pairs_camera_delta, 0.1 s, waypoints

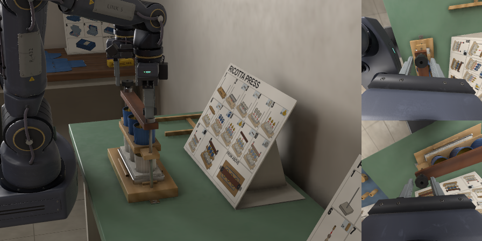R -74 -28 1348, 1 95 32, 1 -32 95, 45. L -153 -113 1603, 0 95 32, 100 -2 6, 45. Base. Camera 645, 0 -95 -32

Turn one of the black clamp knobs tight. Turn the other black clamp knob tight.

R: position x=+0 y=+0 z=+0 rotation rx=-0.1 ry=-7.3 rz=-2.7 grip=-24 | L: position x=+0 y=+0 z=+0 rotation rx=+0.0 ry=-6.8 rz=-2.4 grip=-24 | base forward=+0 left=+0 turn_left=+0.0
